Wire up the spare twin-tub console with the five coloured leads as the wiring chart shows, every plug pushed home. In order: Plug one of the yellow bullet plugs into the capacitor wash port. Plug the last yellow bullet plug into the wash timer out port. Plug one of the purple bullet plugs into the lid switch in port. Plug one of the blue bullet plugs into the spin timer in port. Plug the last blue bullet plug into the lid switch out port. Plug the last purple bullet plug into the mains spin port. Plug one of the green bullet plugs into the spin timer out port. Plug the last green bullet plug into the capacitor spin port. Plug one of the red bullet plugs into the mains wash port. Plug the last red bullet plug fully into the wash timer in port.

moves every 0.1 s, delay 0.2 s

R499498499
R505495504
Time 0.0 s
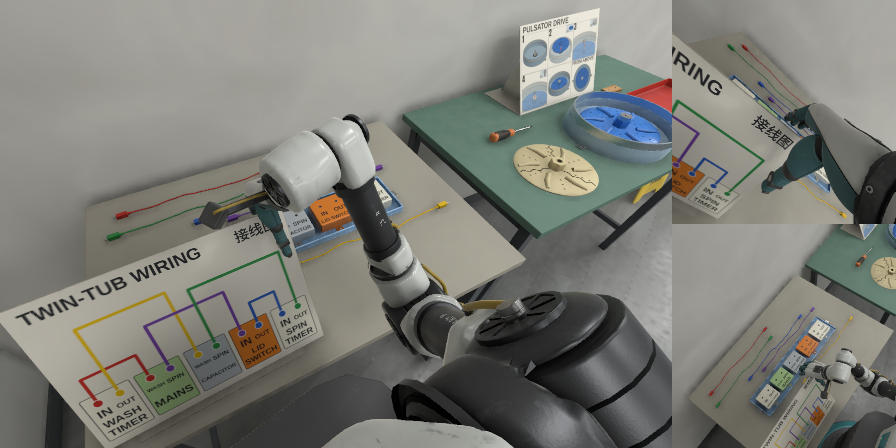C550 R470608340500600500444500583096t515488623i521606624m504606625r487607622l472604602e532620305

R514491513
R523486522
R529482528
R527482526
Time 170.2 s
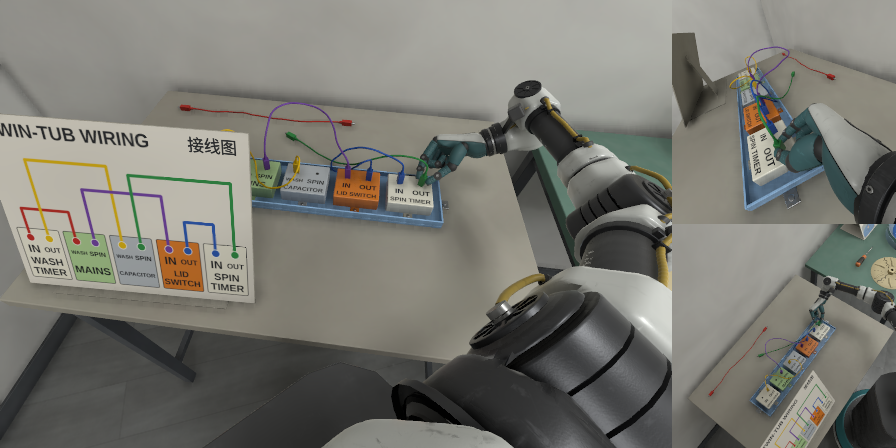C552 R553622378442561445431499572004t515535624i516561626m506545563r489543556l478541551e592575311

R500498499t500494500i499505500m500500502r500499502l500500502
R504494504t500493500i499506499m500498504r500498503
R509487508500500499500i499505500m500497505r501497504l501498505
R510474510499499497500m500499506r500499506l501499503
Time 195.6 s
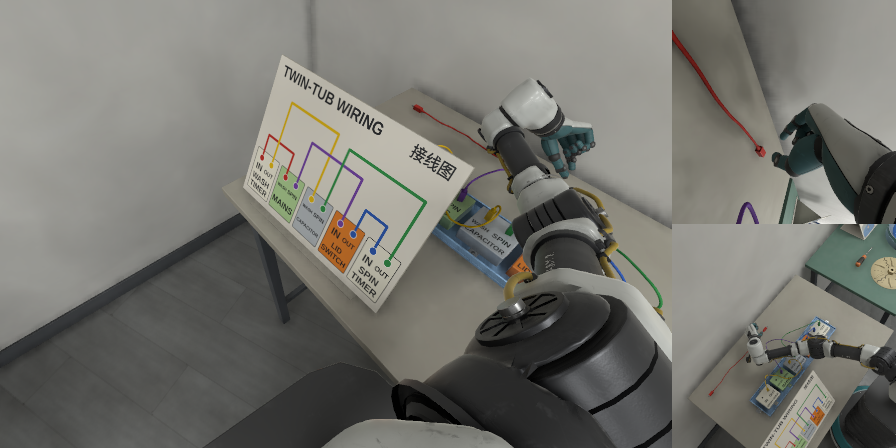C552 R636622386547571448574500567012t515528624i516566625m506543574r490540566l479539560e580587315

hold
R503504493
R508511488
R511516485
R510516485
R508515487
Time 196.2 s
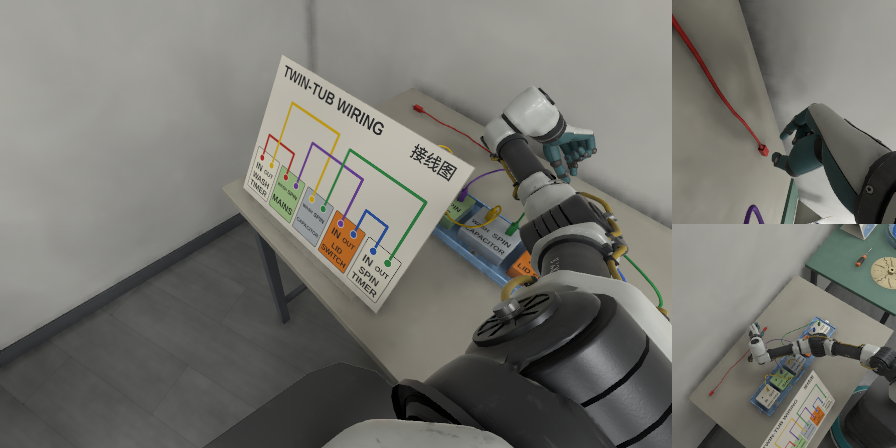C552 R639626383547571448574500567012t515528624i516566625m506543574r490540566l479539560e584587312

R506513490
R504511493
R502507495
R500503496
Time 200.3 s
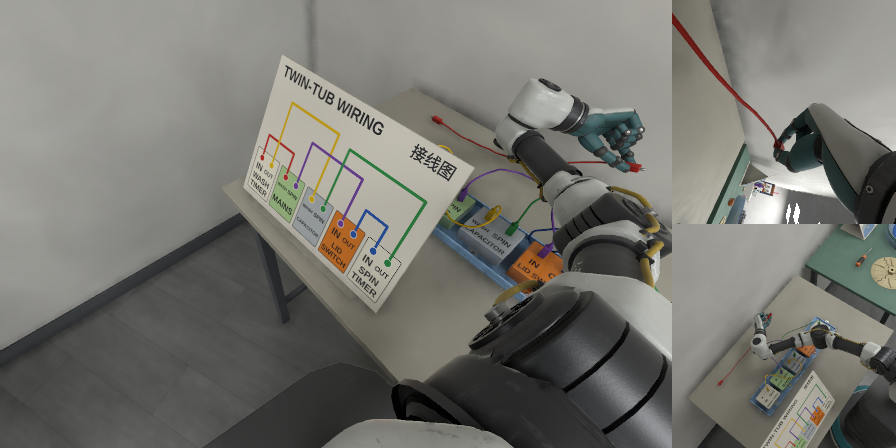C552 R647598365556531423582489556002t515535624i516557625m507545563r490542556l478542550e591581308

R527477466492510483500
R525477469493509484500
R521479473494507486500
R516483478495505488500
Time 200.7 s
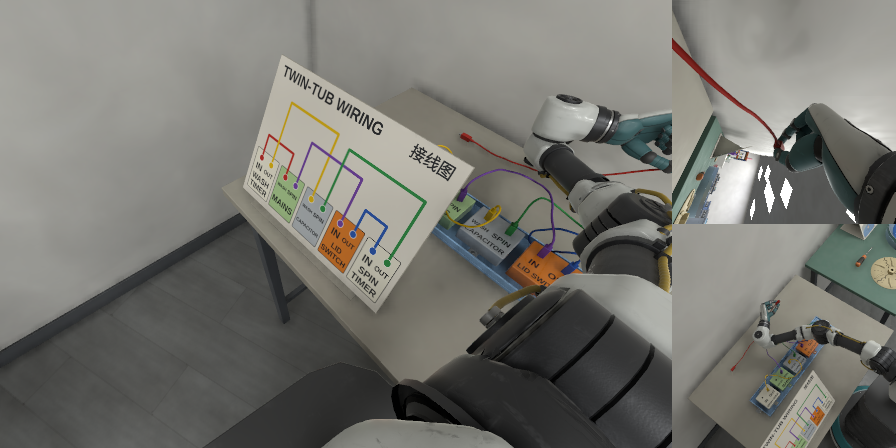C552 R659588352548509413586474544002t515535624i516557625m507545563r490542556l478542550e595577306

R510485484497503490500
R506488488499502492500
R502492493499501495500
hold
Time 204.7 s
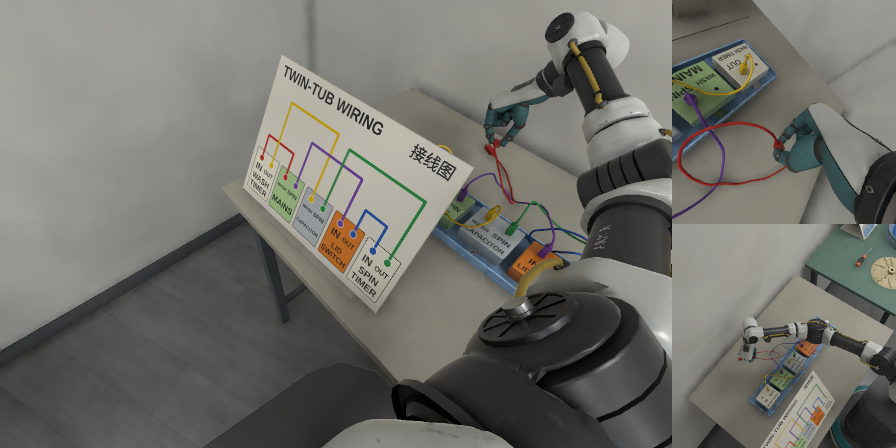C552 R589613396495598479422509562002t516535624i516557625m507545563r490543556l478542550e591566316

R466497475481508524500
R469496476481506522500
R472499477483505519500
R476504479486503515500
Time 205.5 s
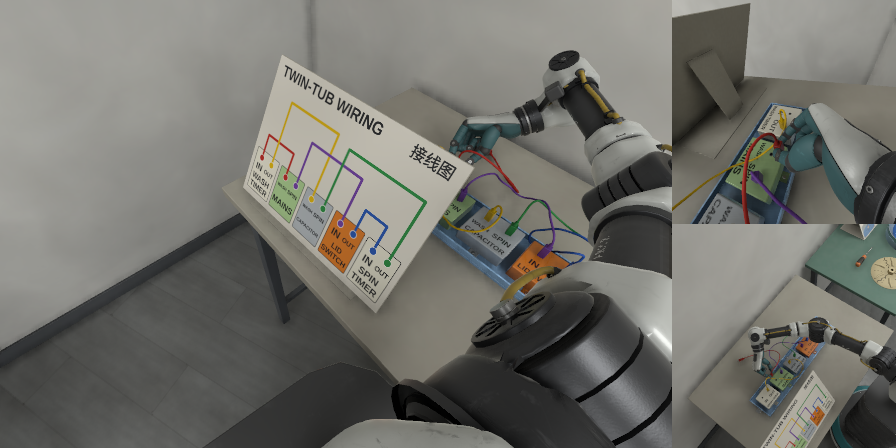C552 R568615381450571450429500570002t516535624i516557625m507545563r490543556l478542550e594568312

hold
hold
R499498497
hold
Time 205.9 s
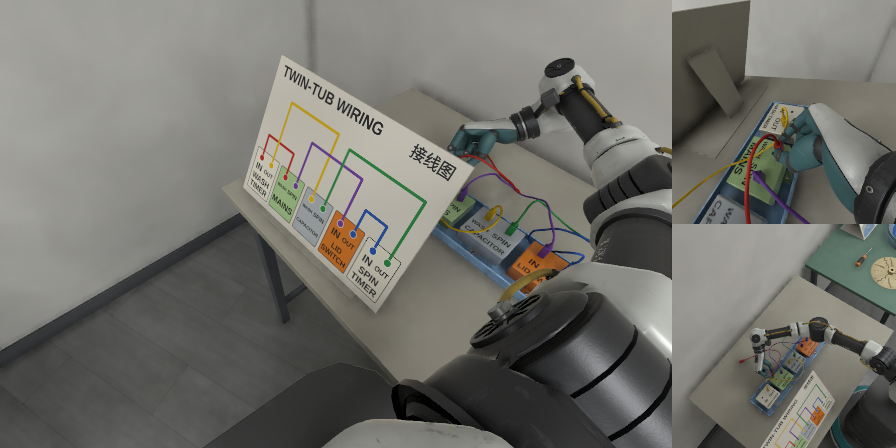C552 R567617380450571450429500570002t515535624i516558625m507545563r490543556l478542550e594568312

hold
hold
R496499495499500499500t502516495i502484494
R492501491499500498500i502483493
R491502490499500498500t502517494
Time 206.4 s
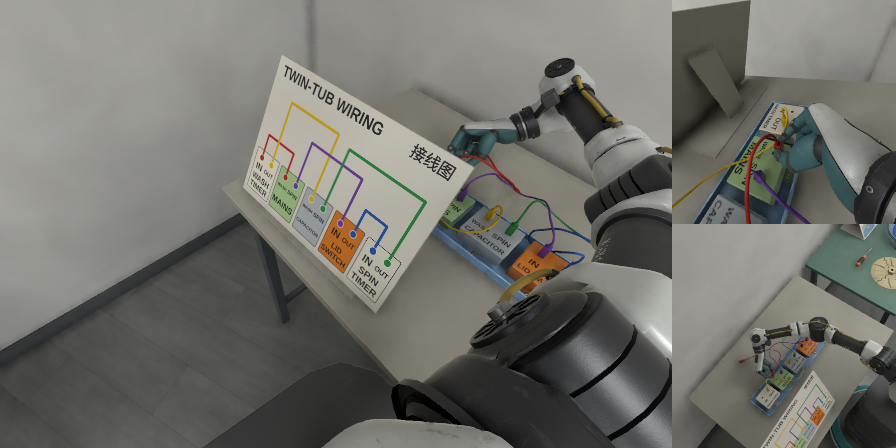C552 R567617380450571450429500570002t515535624i516558625m507545563r490543556l478542550e594568311

R491501490499500498500
R494501493
R497501496
R499501498
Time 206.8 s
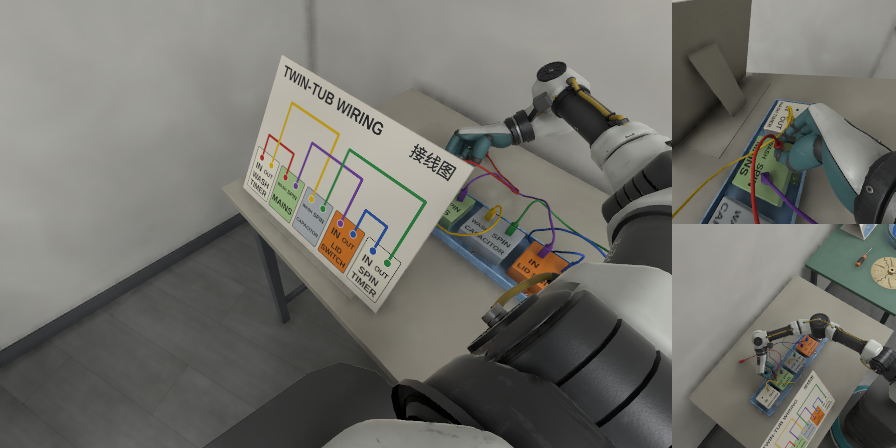C552 R564618377452571448429503570001t514535624i516557625m507545563r490543556l478542550e597563310

R499501498
R499502497
R499502497
hold
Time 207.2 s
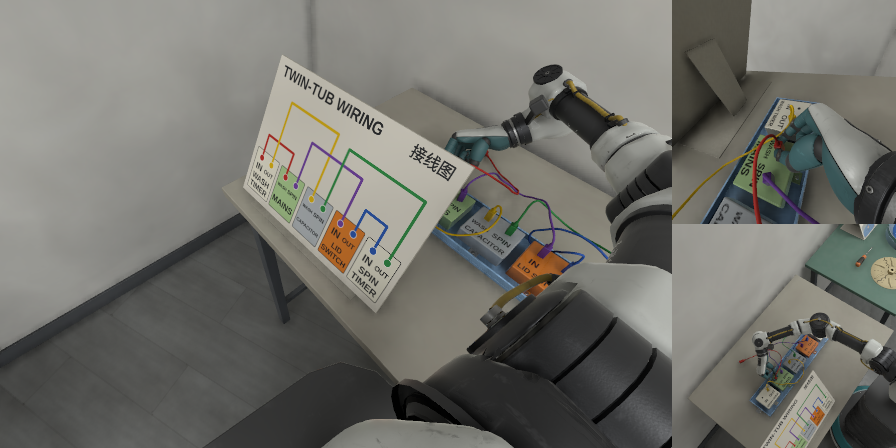C552 R564619377452571448429503570001t514535624i516557625m507545563r490543556l478542550e597564309

hold
R499500498
hold
hold
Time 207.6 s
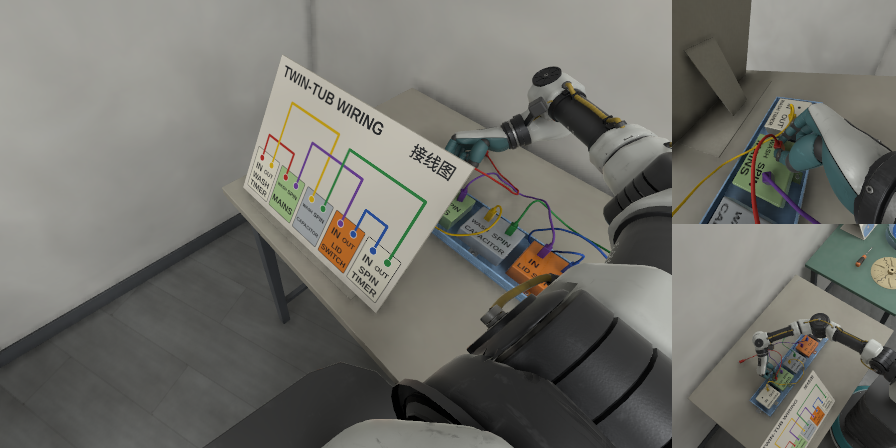C552 R564620377452571449429503570001t515535624i516557625m507545563r490543556l478542550e597565310

hold
R500500497t503526489i505474488m500500501l500500501
R500501496t505535483i507466481
R500502496t505535482i507466480
R500503497t505535482i507466480
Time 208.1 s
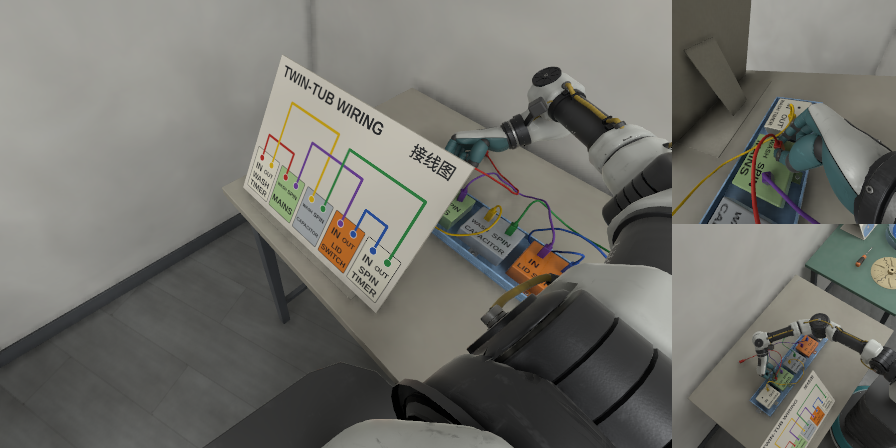C552 R564620377452571449429503570000t515535624i516557625m507545563r490543556l478542551e597565310

R500505497499500499500t505535482i507465480m500500499
R500505497499499499500
R500506497500495499500
R499507497500491500500
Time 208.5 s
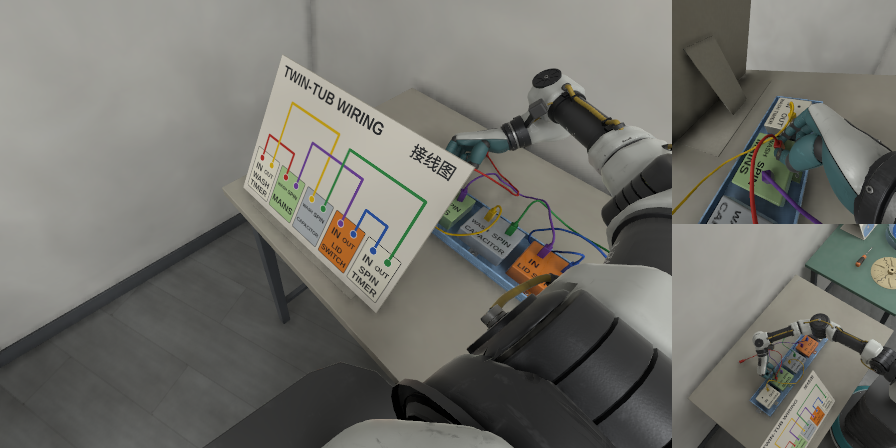C552 R564621377452571448429503570000t515536624i517557625m507545563r490543556l478542551e597566310

R498507498500488500500
R498506498499489499500
R499505496499497499500
R501504495499505499500
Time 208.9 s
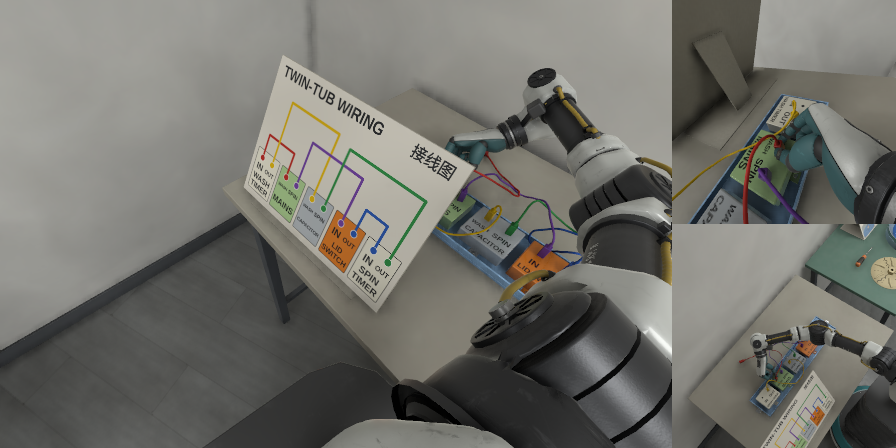C552 R564622377459571443421502561000t515536624i517557625m507545562r490543556l478542551e589575315

R503504494500510499500
R502504495500512499500
hold
R501505496499503499500
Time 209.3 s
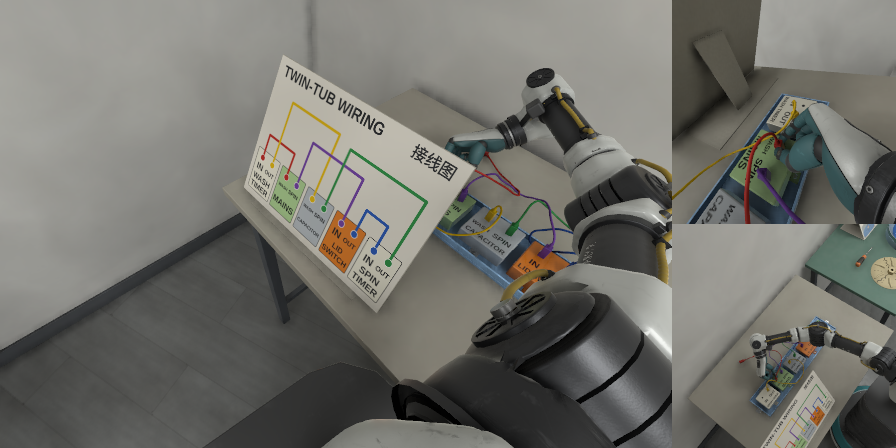C552 R564622377455571446425503567000t515537623i516558626m507545562r490543556l478542551e595569311

hold
hold
R500501497
R500498497
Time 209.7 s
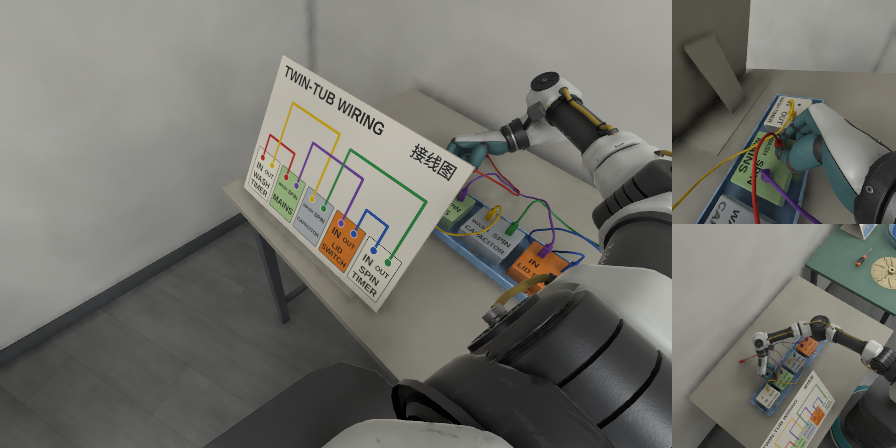C552 R564622377452571448429503570000t514538623i516558626m507545562r490543556l478542551e596568310

R500497497
R500496497t506532484i507463479
R500496497
R500496497
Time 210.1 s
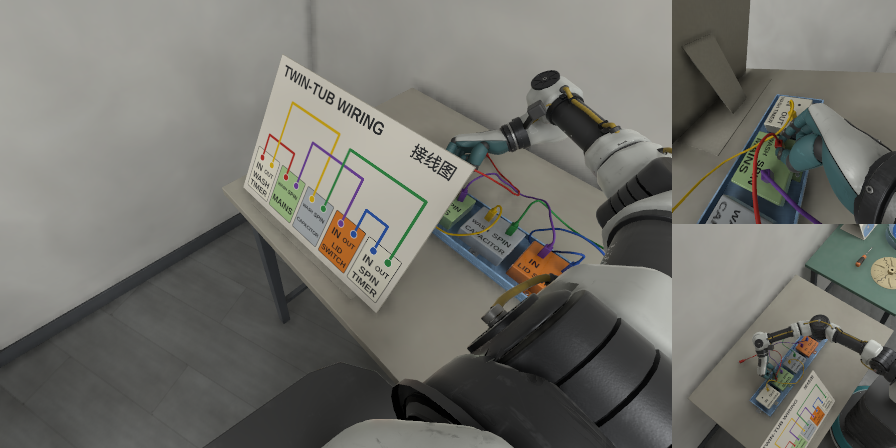C552 R564622376452571448429504570000t513538623i516558626m507545562r490543556l478542551e597566309

hold
Rt508532484i508463478
Rt506525489i505470485
R500497497t502509497i502489496
R500498497t500499500i500501500
R500498497t500497500i500503500
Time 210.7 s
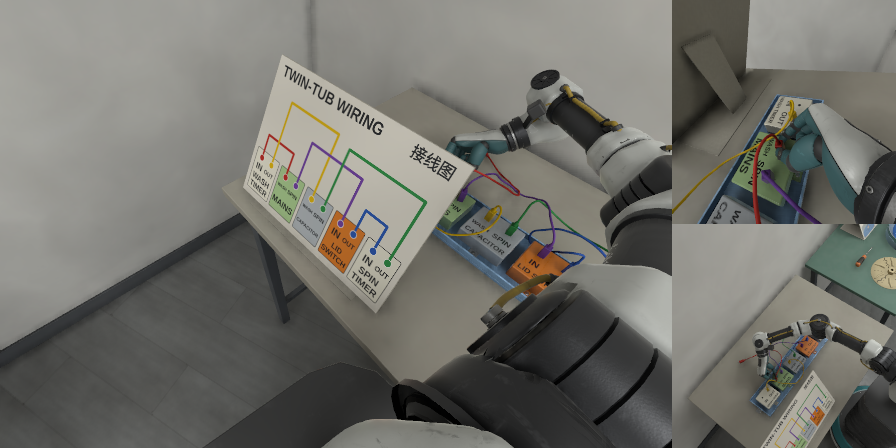C552 R564621376453571448429504570000t513537623i517559626m507545562r490543556l478542551e597566309

Rt500496500i499504500
hold
hold
R503496501501501500500t501494500i500505499m500500502r500499502l500499501
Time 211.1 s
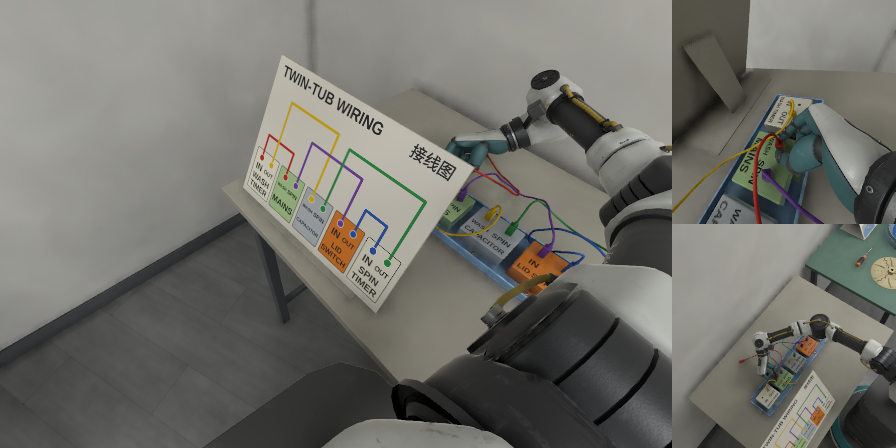C552 R564621376453571448429504570006t513533623i516563626m507545562r490543556l478542551e597566309

R506494505t502493501m500499507r500500504l501498505
R509491510501502499500m500499505r500499504l500499503
R510489515500504498500t501497501i499502500m500500506l501498503
R510488523497511495500m500500506r500497504l501498503
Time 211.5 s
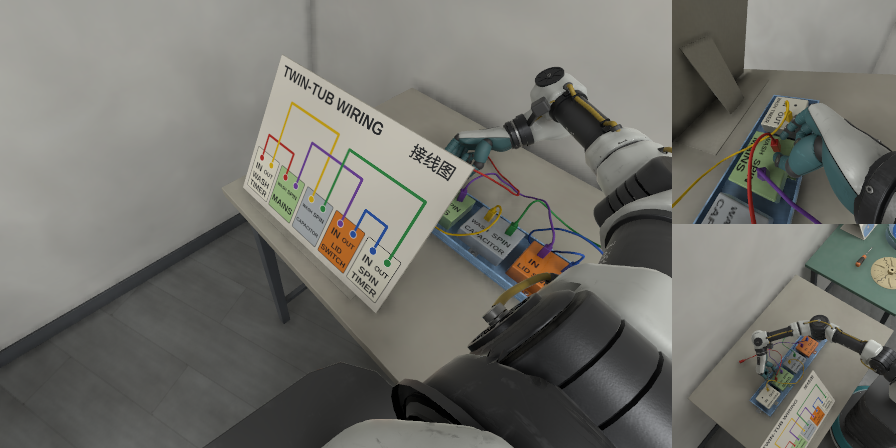C552 R567620379452572449430504571014t514527624i516568625m507544568r490543560l478540555e595568311

R507490529495519492500r500498504
R505493532495525490500r500499504
R504495533496528490500l500500501
R504496533497529491500r500500502l500500501
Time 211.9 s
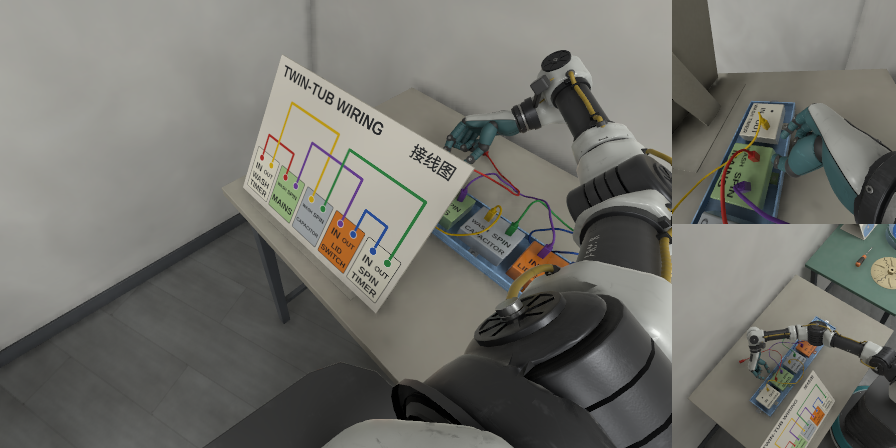C552 R571617392448574457450514585016t514525625i515569625m507543573r490540564l479538558e591570314

R503496532498529491500
R503495531499529491500l500501501
R503494531501530492500
R503495528502530493500
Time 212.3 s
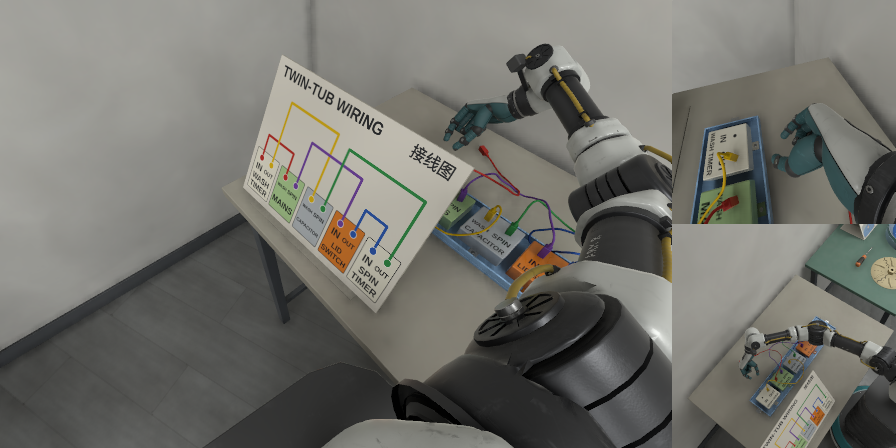C552 R572616407444579476491522597016t514525625i515569625m507543574r490540566l479538559e591570314

R504496526504529494500
R504497523506528495500
R503498520507526497500
R503497517508525498500
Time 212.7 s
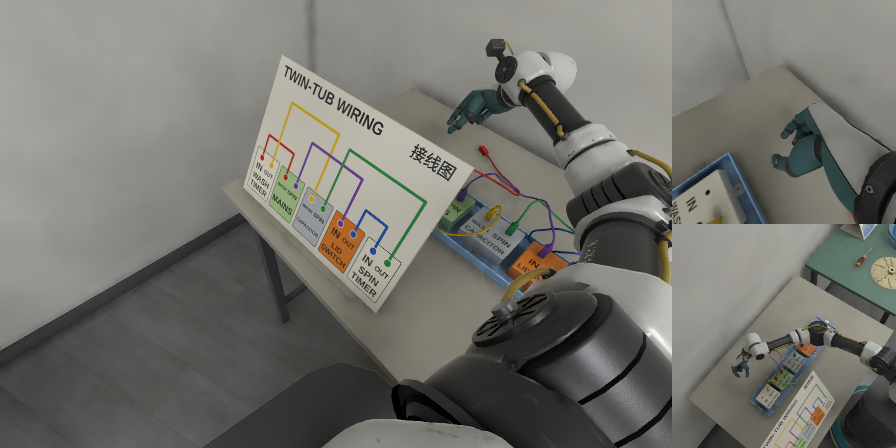C552 R575615420446584503533517593016t515525625i515569625m507543574r490540566l478539559e591573313

R504497515509524499500
R504497513510522500500
R503500510510520501500
R501505508508516501500
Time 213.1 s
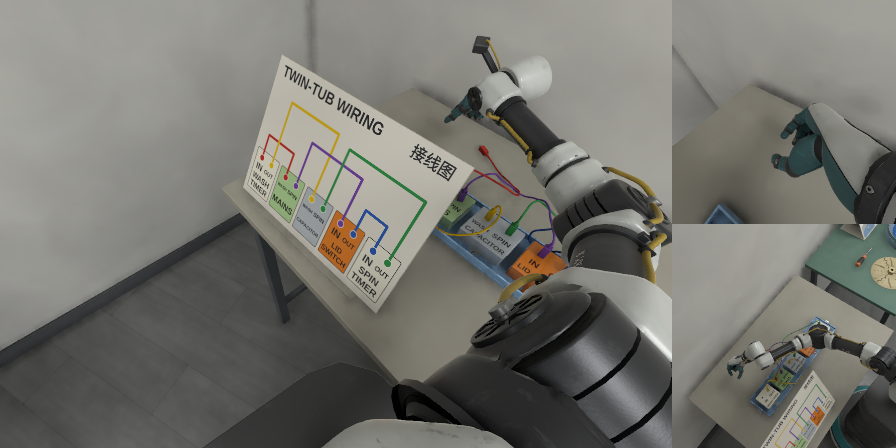C552 R577614428454583531563506578016t515525625i515569625m507543574r490540566l478539559e589580312

R499510507507511501500
R497512505504506500500
R496512503502503500500
R497506501
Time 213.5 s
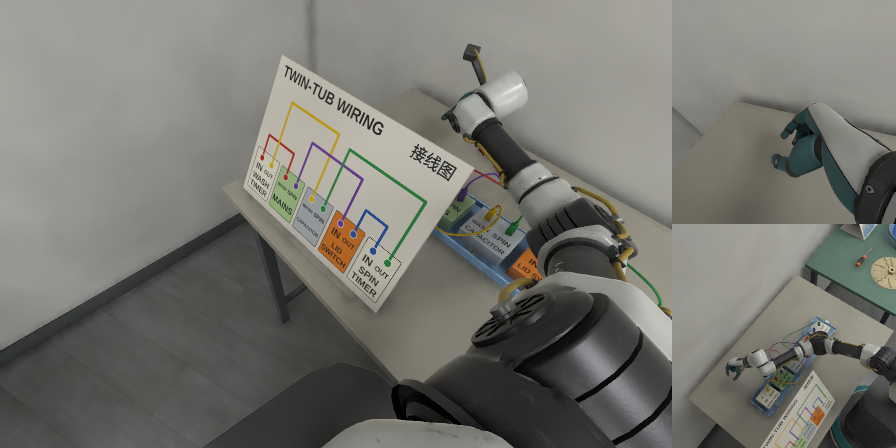C552 R577618432459579546575500566016t515525625i515569625m507543574r490540566l478539559e583589312

hold
hold
hold
hold
R500498498 B500501499
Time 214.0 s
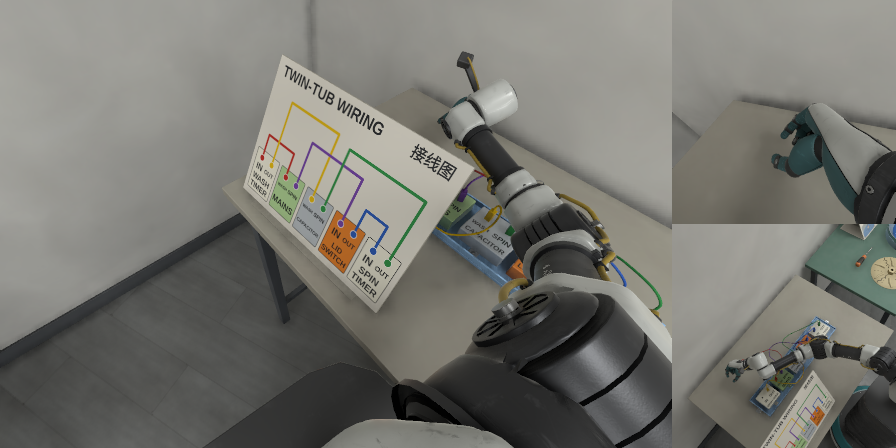C552 R577620433460579547576500565016t515525625i515569625m507543574r490540566l478539559e581591312

B500504489
B501510472
B501516454
B501519445
B501519445
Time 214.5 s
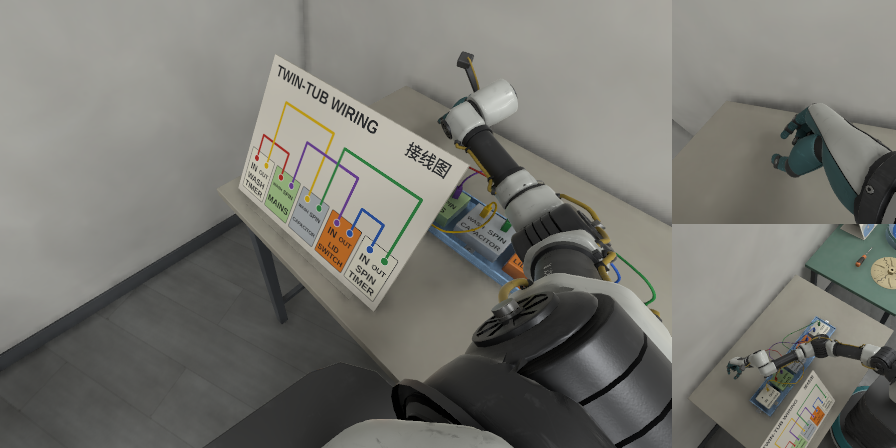C553 R576621433460579547576500565016t515525625i515569625m507543574r490540566l478539559e581590309

B502516454
B501510472
hold
hold
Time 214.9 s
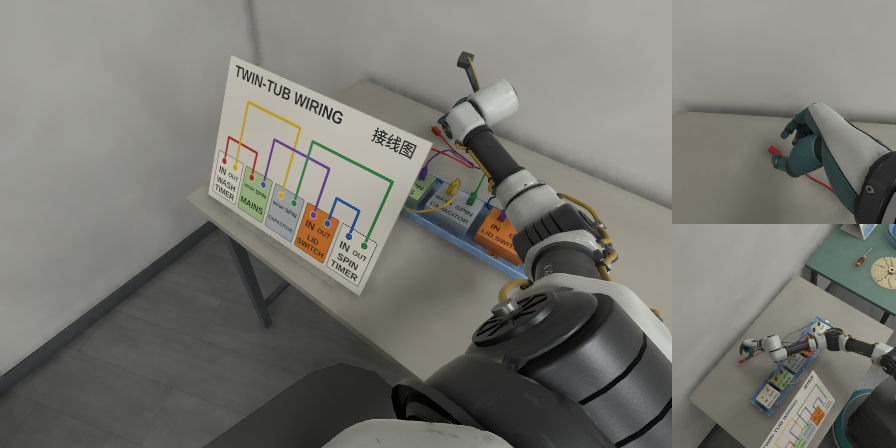C552 R577620433460579547576500565016t515525625i515569625m507543574r490540566l478539559e582591313

hold
hold
hold
hold
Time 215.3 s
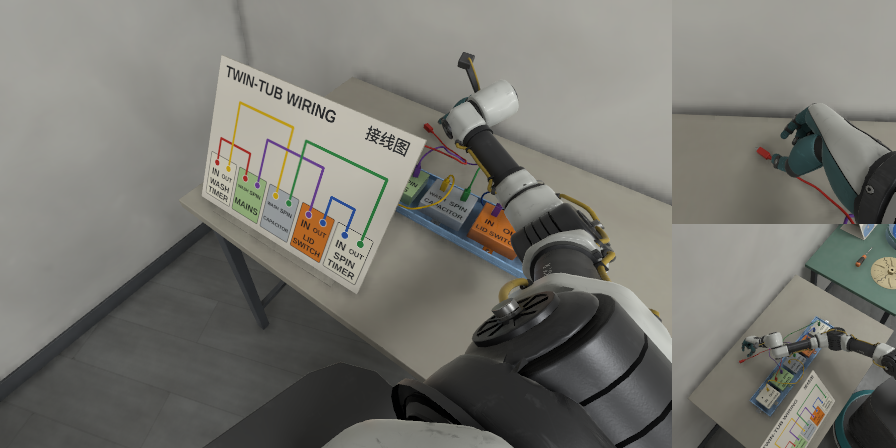C552 R577621433459579547576500565016t515525625i515569625m507543574r490540566l478539559e581591312

hold
hold
R495506503
R491513507
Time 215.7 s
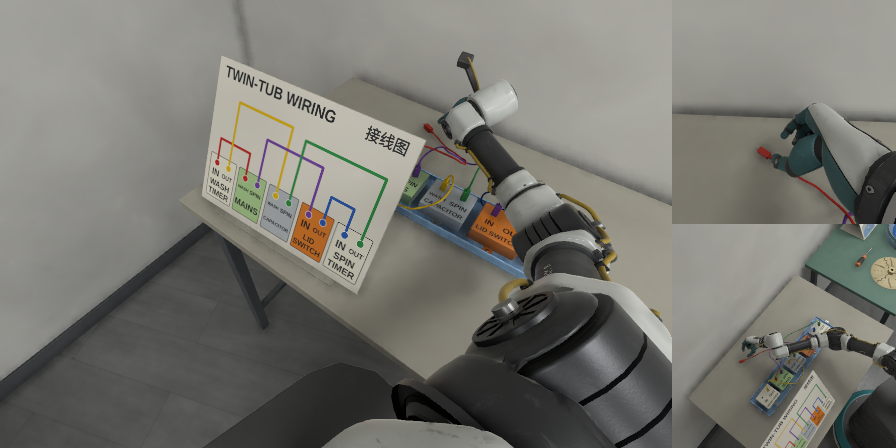C552 R577620433460579547576500565016t515525625i515569625m507543574r490540566l478539559e581591312

R488518509
R489518509
R490517508
R493515506
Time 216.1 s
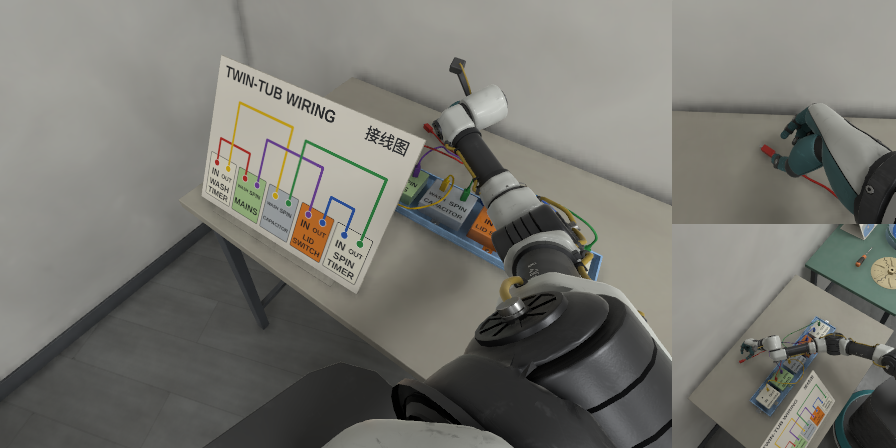C552 R573627436460579546576500565016t515525625i515569625m507543574r490540566l478539559e571595316

R496512503
R498507500
R498502499
R499500498t500499500
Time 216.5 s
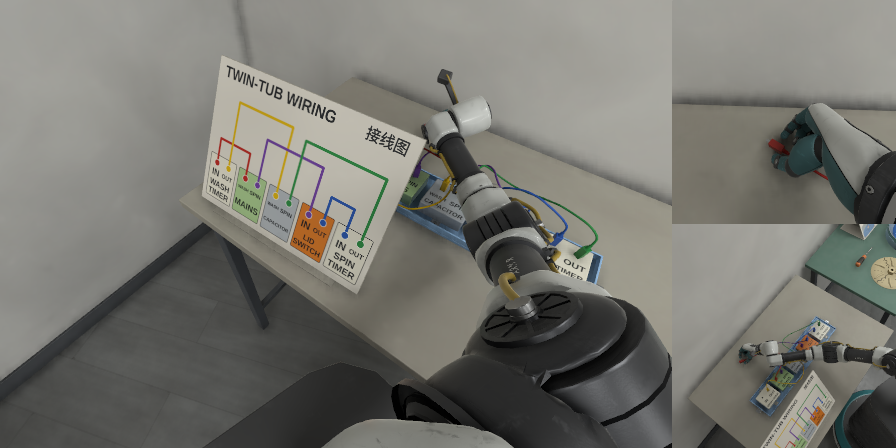C552 R571634439460579547576500566016t515525625i515569625m507543574r490540566l478539559e564597319

hold
hold
Rt499504500i500495500
hold
Rt499505500i500495500
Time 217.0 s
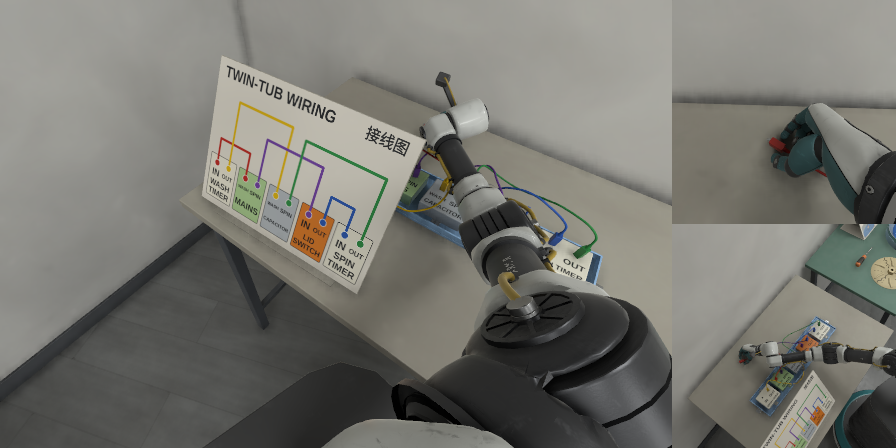C552 R571634440460579547576500565016t516526624i515569625m507543574r490540566l478539559e564597319

Rt499505500i500495500
Rt499505500i501495500
Rt499505500i501495500
Rt499505500i501495500
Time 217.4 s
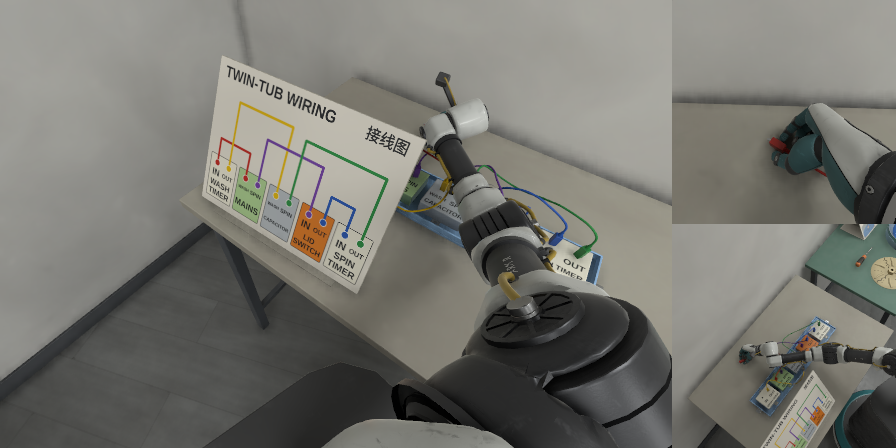C552 R571634440460579547576500565008t516531625i515563626m507543574r490540566l478539559e564597319

Rt498506500i500495500
Rt499504499i500497499
Rt499508497i501493497m500500499r500500498l500500499
Rt500512495i502489495m500500497r500500497l501500497
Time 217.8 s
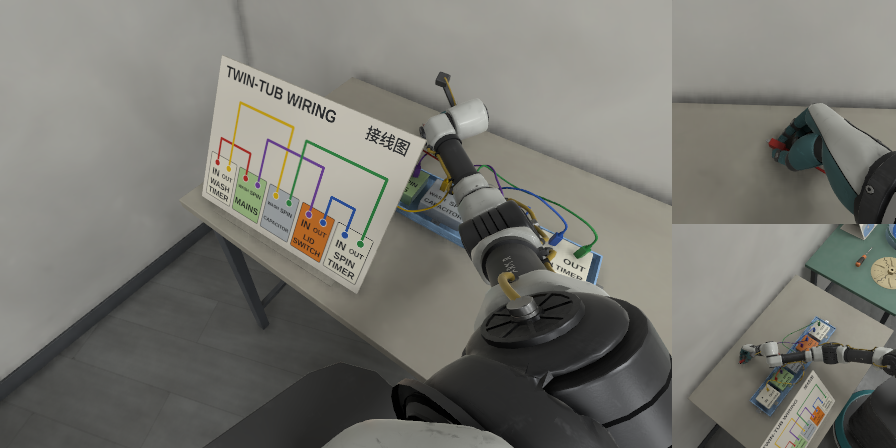C552 R571634440460579547576500565003t516534626i516559626m507544574r490540566l478539559e564597319

Rt499513495i502488496r500500497
Rm500500497r500500497l501501497
Rm500500497r500500497
Rm500500497r500500497l500500498
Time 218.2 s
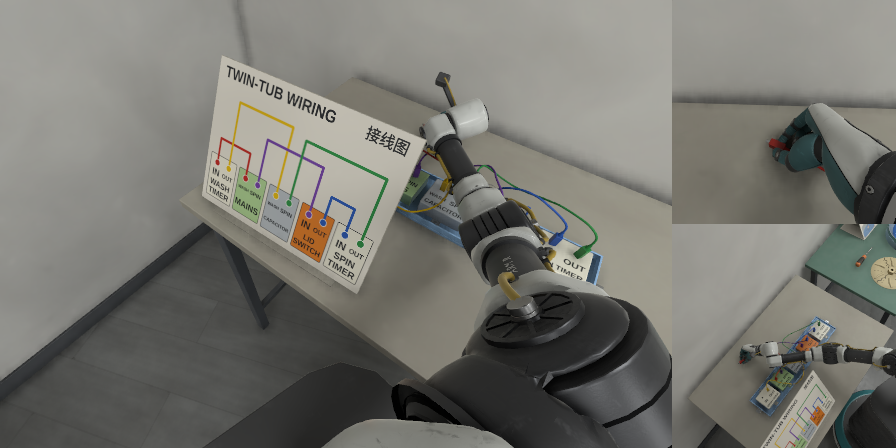C552 R571634440460579547576500565001t517535624i516558625m507544571r490540563l479539557e564597319

Rm500500497r500500497l500500498
hold
R500497498m500500497r500501497l500501498
R499487498499498499500
R496477498499495497500t501510497i502490496m500500497l500501498
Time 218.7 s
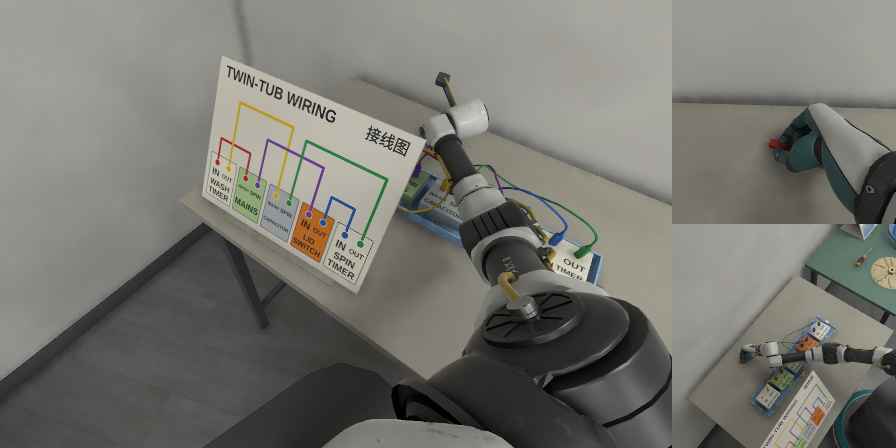C552 R571634440460579547576500565001t516535624i516558625m507544567r491540559l479540553e564597319

R491475498500489494500t501506499i501493498m500501498r499501499
R487482497500483492500t502504499i501494498m500501500r499502500l500501500
R484488497500478489500t501505499l500500501
R481490498501475488500i501494498m500500502r500500502l500499502
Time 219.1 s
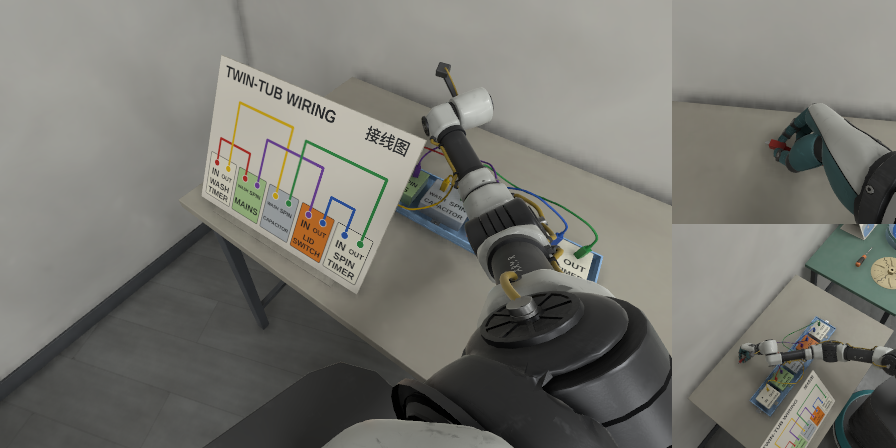C552 R568627439460582541568496574002t515535624i516559625m507545564r490541557l478541551e567594319

R480492497502474487500
R481492496503474487500
R481493495505473487500
R481492495506473487500
